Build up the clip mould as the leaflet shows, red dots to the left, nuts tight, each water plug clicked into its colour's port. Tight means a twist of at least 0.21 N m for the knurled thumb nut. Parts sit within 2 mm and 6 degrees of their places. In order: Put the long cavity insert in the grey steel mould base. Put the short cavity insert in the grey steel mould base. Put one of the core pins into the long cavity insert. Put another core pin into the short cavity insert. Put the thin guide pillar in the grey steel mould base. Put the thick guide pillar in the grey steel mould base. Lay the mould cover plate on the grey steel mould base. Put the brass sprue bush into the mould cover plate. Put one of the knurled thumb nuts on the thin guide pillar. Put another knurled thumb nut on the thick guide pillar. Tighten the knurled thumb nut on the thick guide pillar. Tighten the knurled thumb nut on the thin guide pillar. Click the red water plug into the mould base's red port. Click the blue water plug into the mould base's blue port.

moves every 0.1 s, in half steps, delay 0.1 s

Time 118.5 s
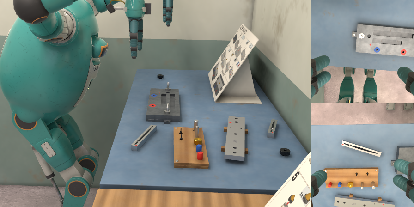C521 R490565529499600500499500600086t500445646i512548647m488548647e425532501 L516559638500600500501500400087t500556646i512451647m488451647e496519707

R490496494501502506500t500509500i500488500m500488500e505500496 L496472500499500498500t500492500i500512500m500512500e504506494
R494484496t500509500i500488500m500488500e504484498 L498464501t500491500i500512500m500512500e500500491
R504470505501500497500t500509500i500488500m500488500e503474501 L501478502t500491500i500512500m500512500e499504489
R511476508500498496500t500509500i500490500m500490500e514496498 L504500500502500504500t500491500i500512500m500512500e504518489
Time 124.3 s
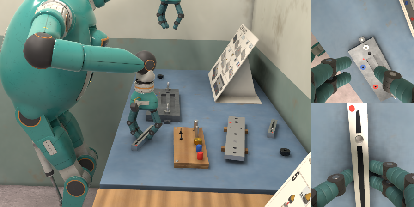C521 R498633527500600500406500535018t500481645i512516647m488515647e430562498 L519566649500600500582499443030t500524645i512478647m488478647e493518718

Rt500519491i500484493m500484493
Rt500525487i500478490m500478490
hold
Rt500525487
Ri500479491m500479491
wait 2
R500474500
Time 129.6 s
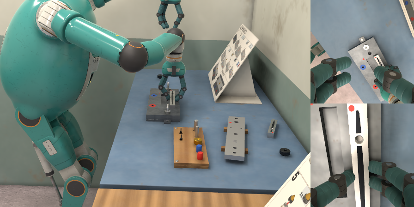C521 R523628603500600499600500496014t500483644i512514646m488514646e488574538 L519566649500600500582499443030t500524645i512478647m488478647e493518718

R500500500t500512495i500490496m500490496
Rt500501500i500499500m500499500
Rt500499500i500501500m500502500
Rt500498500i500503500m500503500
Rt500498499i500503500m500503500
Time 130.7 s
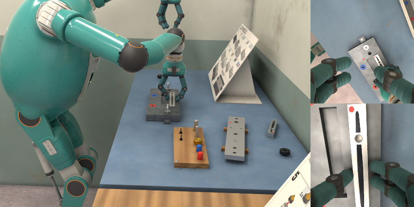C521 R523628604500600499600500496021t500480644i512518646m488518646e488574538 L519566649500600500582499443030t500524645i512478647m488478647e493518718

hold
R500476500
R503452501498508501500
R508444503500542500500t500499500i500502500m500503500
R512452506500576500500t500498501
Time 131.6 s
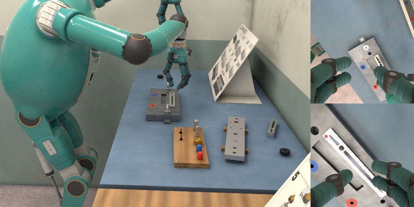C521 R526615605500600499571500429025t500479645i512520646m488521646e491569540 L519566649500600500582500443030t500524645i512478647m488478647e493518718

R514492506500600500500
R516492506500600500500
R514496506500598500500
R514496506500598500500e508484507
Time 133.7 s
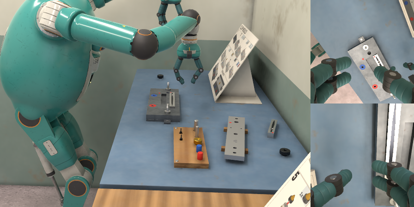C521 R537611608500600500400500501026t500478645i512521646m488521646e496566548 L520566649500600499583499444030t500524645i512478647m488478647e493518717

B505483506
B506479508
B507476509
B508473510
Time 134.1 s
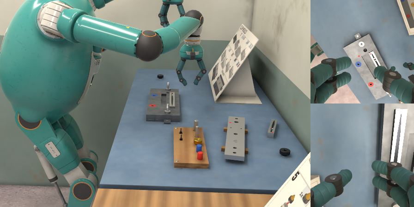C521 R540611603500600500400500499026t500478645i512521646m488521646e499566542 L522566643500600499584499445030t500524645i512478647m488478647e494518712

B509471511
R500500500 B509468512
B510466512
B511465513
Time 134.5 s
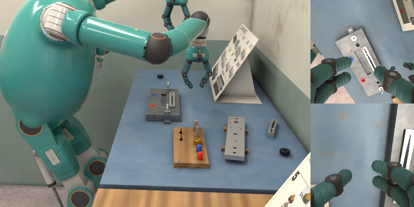C521 R545611595500600500400500495026t500478645i512521646m488521646e506566533 L525566634500600499585499448030t500524645i512478647m488478647e495518702

B511463514
B511462515
B511461515
B512461514
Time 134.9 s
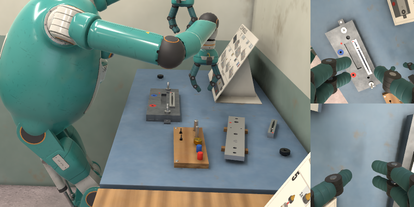C521 R552611585500600500400500491026t500478645i512521646m488521646e515567522 L530566623500600500588499452030t500524645i512478647m488478647e497518690

B512461514
B512462514
B511463514
B510464514
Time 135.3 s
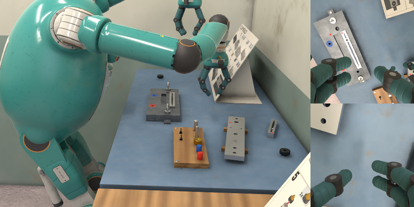C521 R559611574500600500401500487026t500478645i512521646m488521646e526567510 L536566611500600500590499455030t500524645i512478647m488478647e500518677

B510465513
B510467512
B509470511
B508472511
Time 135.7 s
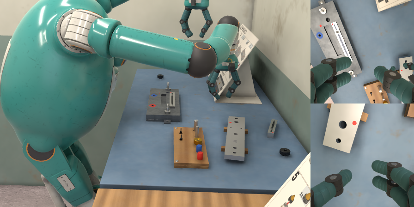C521 R566611565500600500401500483026t500478645i512521646m488521646e535566499 L542566602500600500591499459030t500524645i512478647m488478647e503518666

B507475510
B506478508
B505482506
B505486505
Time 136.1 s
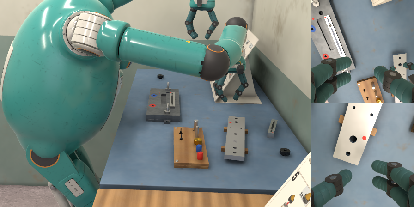C521 R571611559500600500402500481026t500478645i512521646m488521646e542566492 L546566595500600500592499461030t500524645i512478647m488478647e506518658

B504489504
B502493503
hold
hold
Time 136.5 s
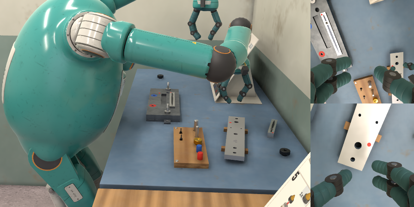C521 R573612557500600500402500480026t500478645i512521646m488521646e546567489 L548566593500600500593500462030t500524645i512478647m488478647e507518654

hold
hold
hold
hold
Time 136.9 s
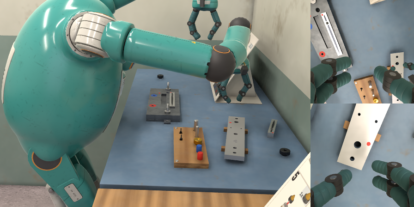C521 R573611558500600500402500480026t500478645i512521646m488521646e546567489 L547566593500600500593499462030t500524645i512478647m488478647e507518654

hold
hold
R519502498500508500500t500498500i500502500m500502500 L496508524500496500500
R539504492500520500500 L489516552500492500500
R562506490500532500500i500502500 L483524584500486500500
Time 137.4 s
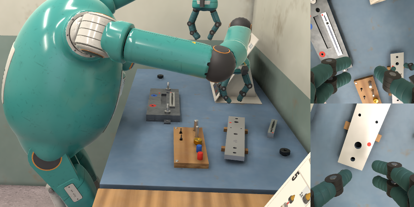C521 R574612557500600500402500482027t500477645i512521646m488521646e546566489 L547566594501600500593499463030t500524645i512478647m488478647e506518656

R579506489500540500500 L478530606500482500500
R597508484500546500500 L477536622500478500500
R603514484497550499500 L473538628500478500500
R591528485497546499500 L472538631501478502500e415516577
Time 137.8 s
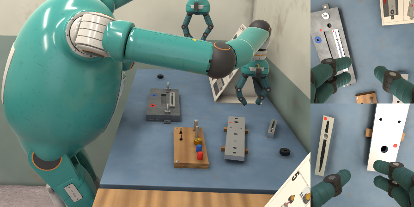C521 R590613555499600501400499510030t500476645i512523646m488523646e547565495 L542573616501600500597499475030t500524645i512478647m488478647e495522672

R568542489499534498500 L473538633501478502500
R539548492499520498500 L472538631501478502500
R516544497 L471540629503478501500
R504526500 L475536623502478499500
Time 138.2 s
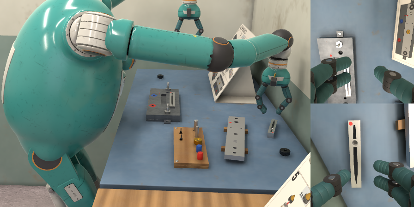C521 R605620552499600500406499535030t500476645i512523646m488523646e547565506 L536581643500600499600500492030t500524645i512478647m488478647e476527687

R502508499501500497500 L476532611500480500500
L481526589500486500500
L488518562502490499500
L494508529
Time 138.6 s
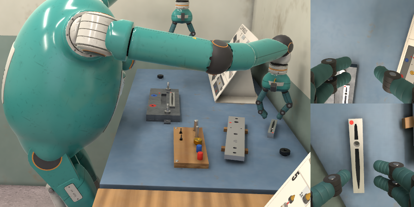C521 R606623552500600500407500536030t500476645i512523646m488523646e547566506 L531588667500600499600500506030t500524645i512478647m488478647e462530694

L498502510
L500500500
hold
R499504498
R504518489500502500500
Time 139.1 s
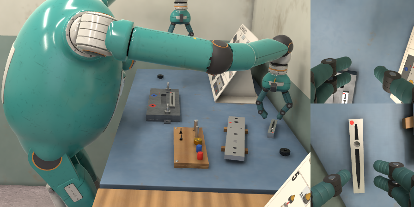C521 R606623552500600500407500536030t500476645i512523646m488523646e547566506 L530589671501600500600499508030t500524645i512478647m488478647e460530694

R507532483
R505540487500502500500
R502538495
R500524500
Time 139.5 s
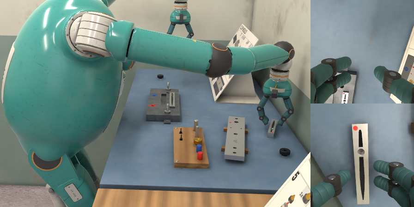C521 R607629550500600500407500537030t500476645i512523646m488523646e547569506 L530589671501600500600499508030t500524645i512478647m488478647e460530694

hold
hold
R500500500t500504500i500496500m500496500
Rt500508500i500493500m500493500
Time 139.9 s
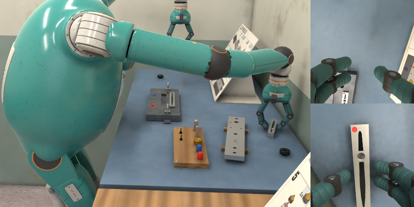C521 R607632549500600500407500537030t500476645i512523646m488523646e546570506 L530589671501600500600499508030t500524645i512478647m488478647e460530694

Rt500508498i500494499m500495499
Rt500502500i500498500m500498500
Ri500495500m500496500
Rt500499501i500500501
Ri500501500m500499500
Rt500512495i500491496m500493497
Rt500523489i500482492m500484493
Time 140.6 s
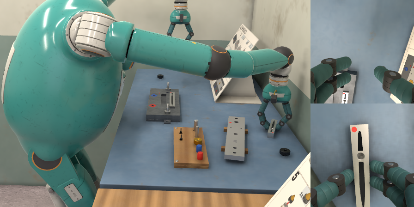C521 R607632549500600500407500537019t500481646i512517647m488516647e546570506 L530589671501600500600499508030t500524645i512478647m488478647e460530694

Rt500528485i500478490m500478490
hold
Ri500477490m500478490
hold
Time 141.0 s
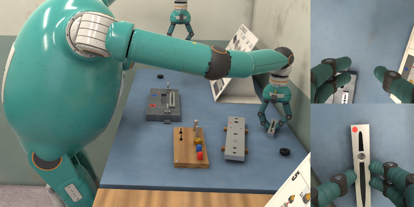C521 R607632549500600500407500537014t500485644i512516646m488515646e546570506 L530589671501600500600499508030t500524645i512478647m488478647e460530694

hold
R500476500
R498450501500498500500
R489420510500486500500
R473408518500470500500
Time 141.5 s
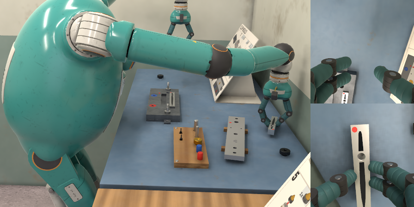C521 R607629549500600500407500537014t500484644i512515646m488515646e547568505 L530589671500600500600499508030t500524645i512478647m488478647e460530694

R448424534500444500500
R427452546500422500500
R417478553500412500500
R415490554500408500500
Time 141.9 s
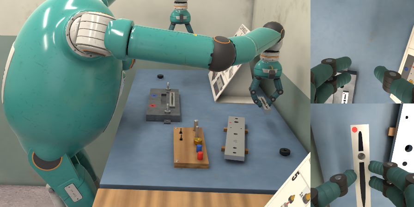C521 R597613556500600500400500499014t500484644i512515646m488515646e548562500 L530589671501600500600499508030t500524645i512478647m488478647e460530694

R415498554500408500500e500514504
R415498554501410502500 Le499496498
R415498554501410502500
R415494554500408500500
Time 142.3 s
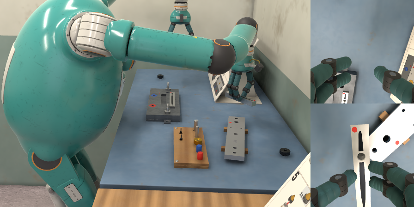C521 R579612568501600500423500436014t500484644i512515646m488515646e548565501 L530589671500600500600500508030t500524645i512478647m488478647e460530694

R415498554500408500500t500525487i500478490
R415498554500408500500
R415498554500410500500
R415496554500410500500
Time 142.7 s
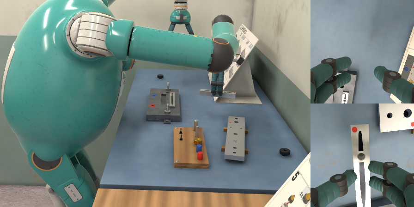C521 R561612579501600500480500402014t500484644i512515646m488515646e547565507 L530589671501600500600499508030t500524645i512478647m488478647e460529694

R415496554500408500500
R417496553502408499500
R414498552501410502500
R414498552500410500500
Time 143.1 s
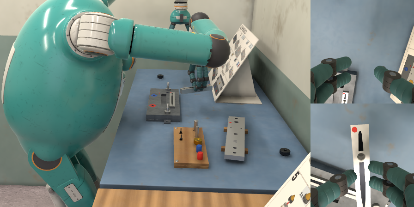C521 R543612591501600500547499412014t500484644i512515646m488515646e546564517 L530589671501600500600499508030t500524645i512478647m488478647e460529694

R415496554500408500500
R417500553500410500500
R421514549502416499500e476508560
R431530542502426499500
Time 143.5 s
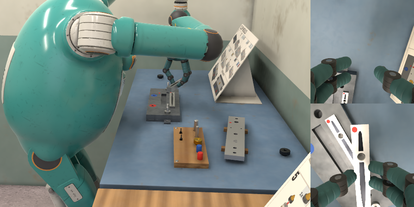C521 R525612602501600500592499460014t500484644i512515646m488515646e543562531 L530589671500600500600499508030t500524645i512478647m488478647e460529694

R455542526500452500500
R481544511500478500500
R496526502
R500508500
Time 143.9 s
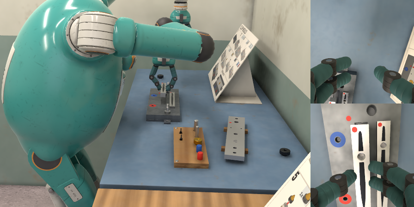C521 R515621608501600500600499497014t500484644i512515646m488515646e539566538 L530589671500600500600499508030t500524645i512478647m488478647e460529694

hold
R500498500
hold
hold
R500512504504502489500
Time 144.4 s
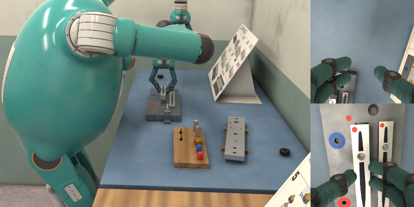C521 R515622608501600500600499497014t500484644i512515646m488515646e539567538 L530589671501600500600499508030t500524645i512478647m488478647e460529694

R499524507506502480500
R498522505503500483500
R499510503
hold
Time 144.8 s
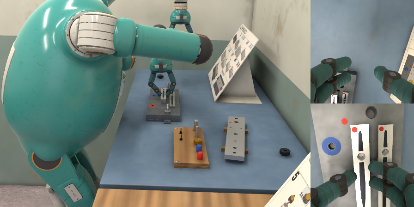C521 R515626609511599502599489496014t500484644i512515646m488515646e538567540 L530589671501600500600499508030t500524645i512478647m488478647e460529694

R497502499
hold
R499502498
hold
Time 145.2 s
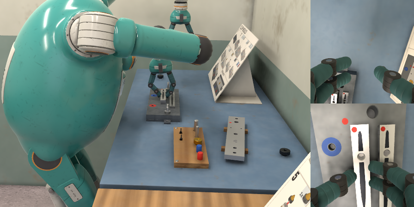C521 R515627609511599502599489496014t500484644i512515646m488515646e538568540 L530589671501600500600499508030t500524645i512478647m488478647e460529694

R500500496
R501500497498500505500
R502502499497500508500
R503502501496500506500
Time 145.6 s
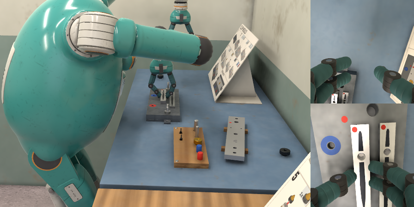C521 R515627609509600502600491496014t500484644i512515646m488515646e538568539 L530589671501600500600499508030t500524645i512478647m488478647e460529694

R501500502497500504500
R501498502499500503500
hold
hold
